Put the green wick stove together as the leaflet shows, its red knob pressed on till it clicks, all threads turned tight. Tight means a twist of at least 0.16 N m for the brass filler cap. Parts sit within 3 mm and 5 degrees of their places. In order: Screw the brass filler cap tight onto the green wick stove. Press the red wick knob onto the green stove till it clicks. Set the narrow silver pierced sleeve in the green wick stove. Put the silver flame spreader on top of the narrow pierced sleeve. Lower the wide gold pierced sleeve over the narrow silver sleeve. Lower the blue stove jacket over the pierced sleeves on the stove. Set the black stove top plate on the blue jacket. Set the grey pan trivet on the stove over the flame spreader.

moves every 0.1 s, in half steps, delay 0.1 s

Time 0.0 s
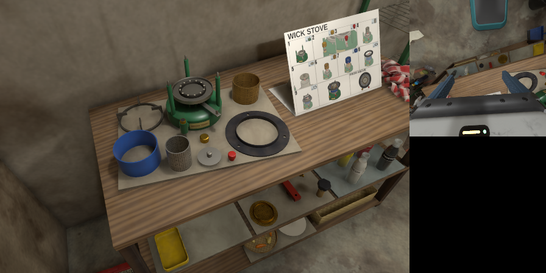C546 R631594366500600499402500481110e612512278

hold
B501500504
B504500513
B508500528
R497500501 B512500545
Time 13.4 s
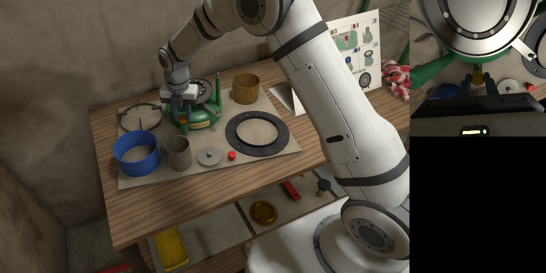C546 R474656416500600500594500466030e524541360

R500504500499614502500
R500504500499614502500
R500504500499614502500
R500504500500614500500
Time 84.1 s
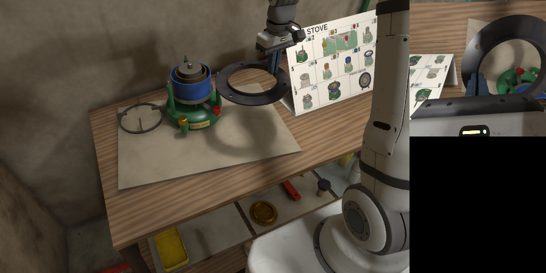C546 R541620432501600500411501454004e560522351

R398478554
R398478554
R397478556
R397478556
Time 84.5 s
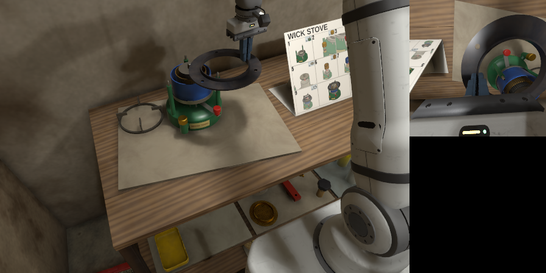C546 R521615443501600500411501454004e550530361

R402482552
R410490548
R432510535
R459530522
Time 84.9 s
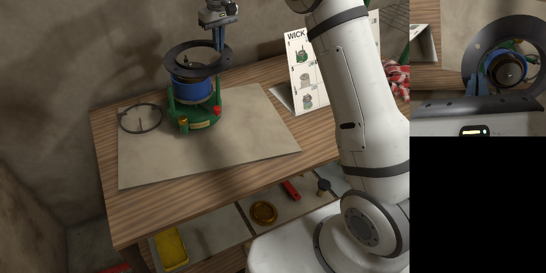C546 R501613454501600500411501454004e540542371

R483538510
R496532502499500502500
R501518498
R501506498
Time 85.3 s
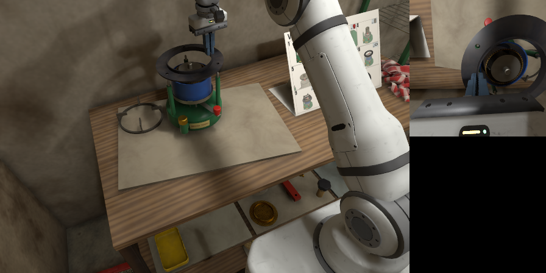C546 R498620456501600500411501454004e538545374

hold
hold
R500506500498500503500
R500514500
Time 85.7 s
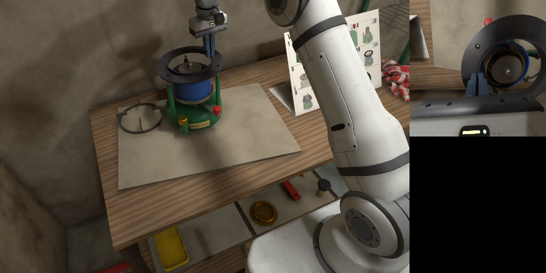C546 R498621456501600499411500454004e538545374

R500520500498502503500
R500522500
R500520500
R500518500
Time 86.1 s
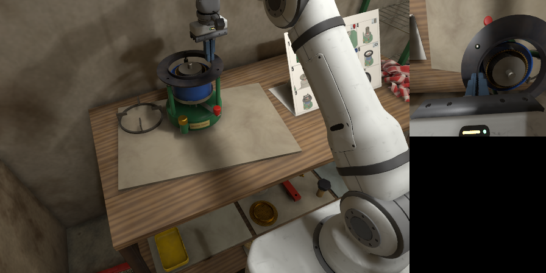C546 R498626456500600499411499455004e538546375

R501516498499500502500
R500516497
R500516500
R500512500
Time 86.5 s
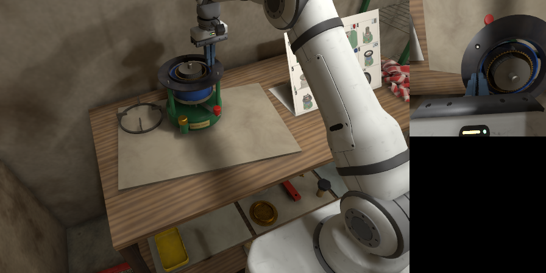C546 R498630456499600498411499455004e538547376

R500506500
R501502498
hold
hold
R500498500
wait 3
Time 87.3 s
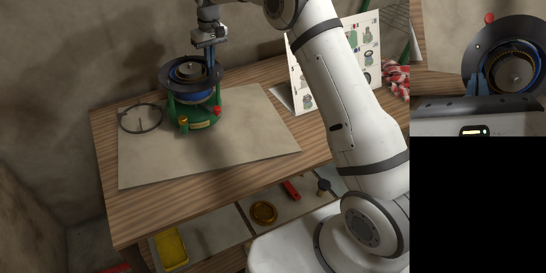C546 R498630456499600499411499455004e538547376

R500500500500500500510
R500500500500500500506
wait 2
R501494498
R501484498
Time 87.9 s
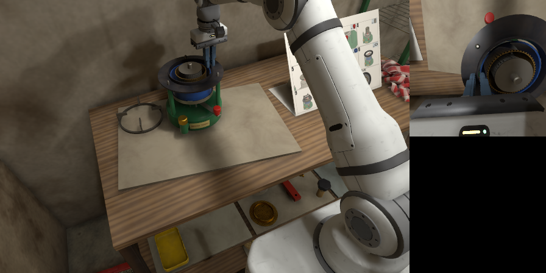C546 R498630456499600499411499455010e538547376

R498466496
R494440495
R480424490500502500500
R458432479500504500500
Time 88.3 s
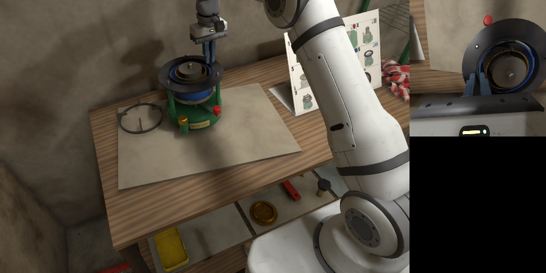C546 R497622455499600499411499455010e538545374

R434458469500506500512
R412488460500506500500
R402510455500508500500
R398524453500508500500
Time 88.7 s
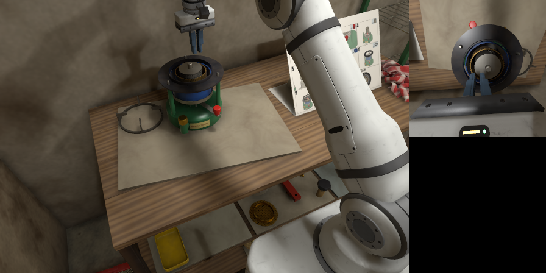C546 R483615449499600499409499458016e531546371

R397526454500508500500
R400524454502508501500
R398526453502508501500
R398526453500508500500
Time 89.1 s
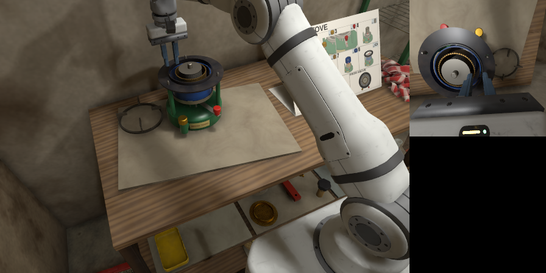C546 R462620440500600499407499464022e520551368

R402532455500508500500
R406544459500510500500
R417554461502508501500
R431566469502508501500
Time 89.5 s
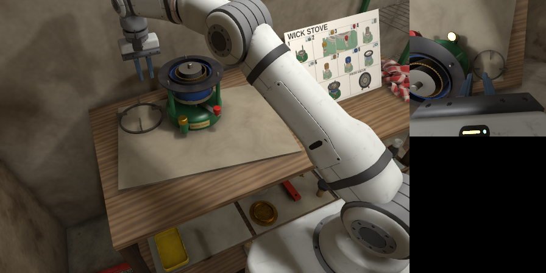C546 R443627431500600500405500470022e508562366

R453576480500506500500
R474586488499506502500
R489592495499506502500
R497590498
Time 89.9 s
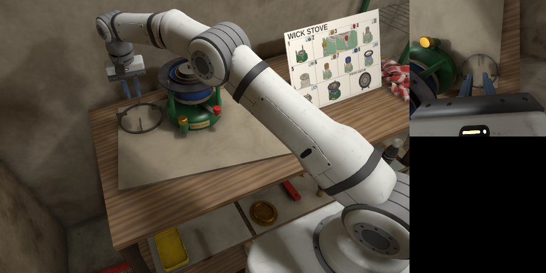C546 R434644427500600500403500474022e503570366

R498580499500504500500
R500558500
R500534500502502501500
hold
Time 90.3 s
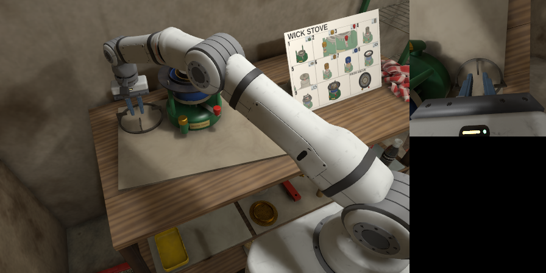C546 R434658426500600500403500476022e502575368

R500504500
hold
hold
R500508500
R500520500
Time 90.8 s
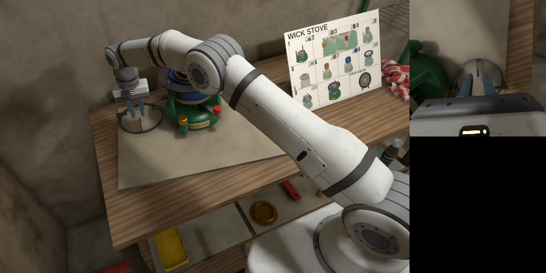C546 R434660427500600500403500477022e502575368

R500534500
R498538499
R498534499
R500526500
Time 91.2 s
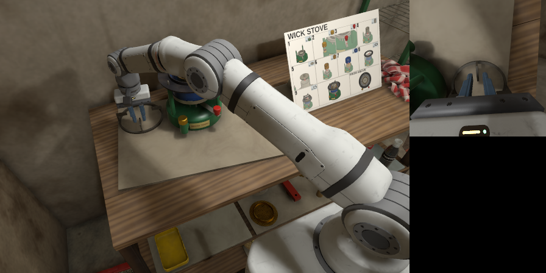C546 R434667426500600500403500477022e501578368

R500514500
hold
R500498500
R500500500500500500478
hold
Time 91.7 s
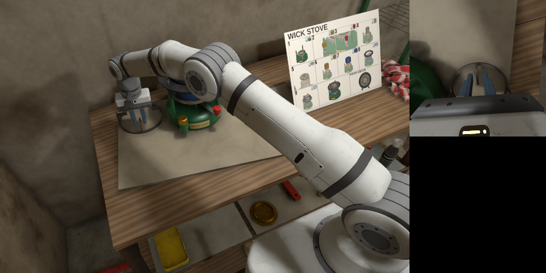C546 R434669426500600500403500477022e500579369

R500500500
hold
hold
hold
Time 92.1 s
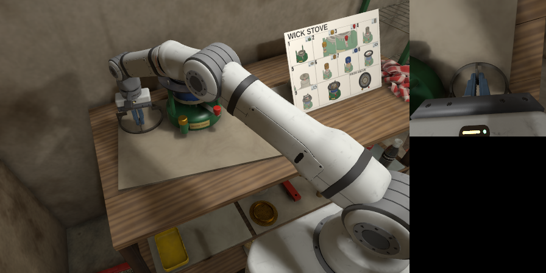C546 R434669427500600500403500477005e500580369

hold
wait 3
R499486502
R498470503
R493440510
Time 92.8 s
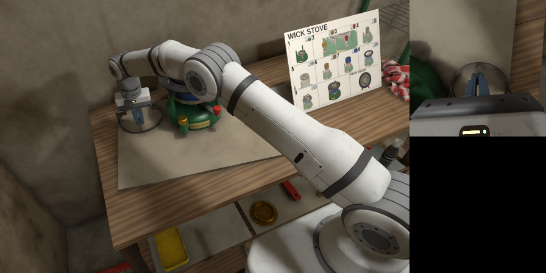C546 R433667427500600500403500477004e500580369

R489416512
R490394510
R496386505
R500380500
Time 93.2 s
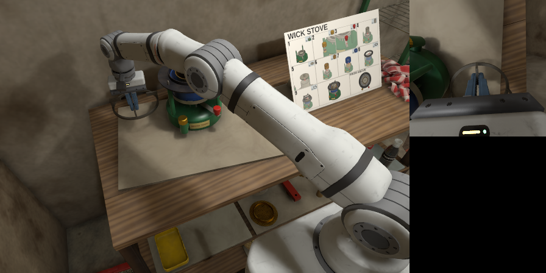C546 R432647429500600500403500477004e501576368

R500382500
R501390498
R500398500
R507402500
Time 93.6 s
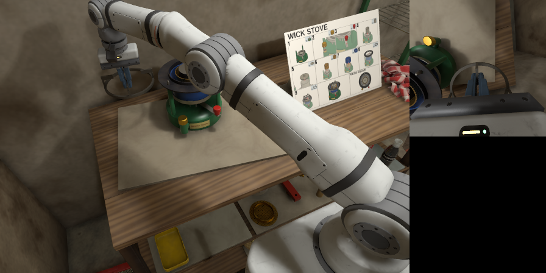C546 R432624429500600500403500477004e502576368

R520408500
R532428501
R540456502
R546482504
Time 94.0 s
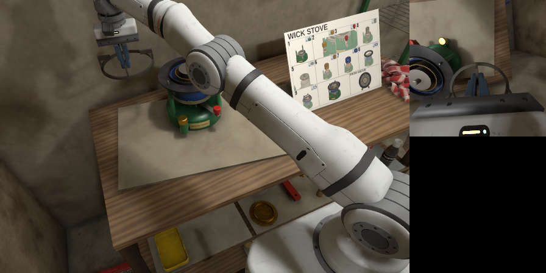C546 R437610429500600500403500476004e504570368

R548490506
R561490505
R587494507
R611494507
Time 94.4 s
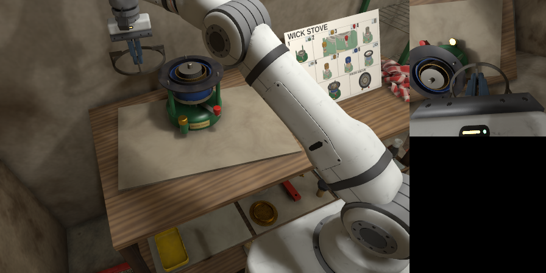C546 R449609430500600500403500477004e515552364

R620494509
R617496506
R616498508
R603502509
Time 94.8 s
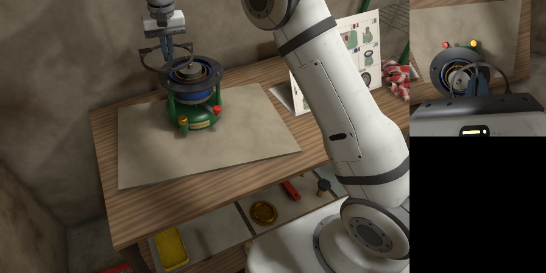C546 R473609432499600500403499477004e531536359

R578514505
R546528504
R520534503
R506526502
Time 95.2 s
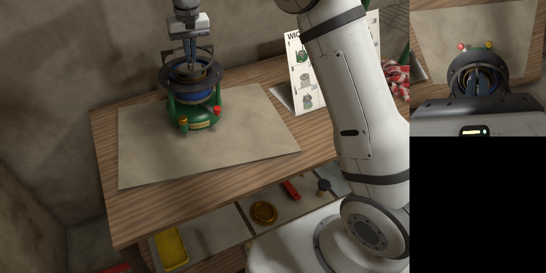C546 R485613433500600500403499477004e536533358

R498514499
hold
hold
hold
R500506500
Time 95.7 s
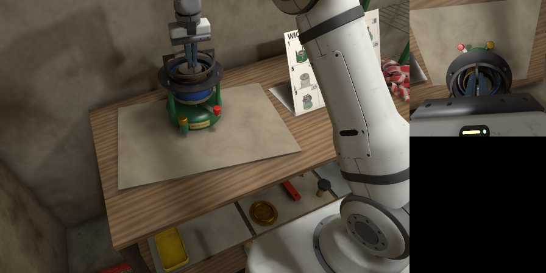C546 R485615433500600500403500477004e536533359

R500516500
R500522500
R500524500
R500522500
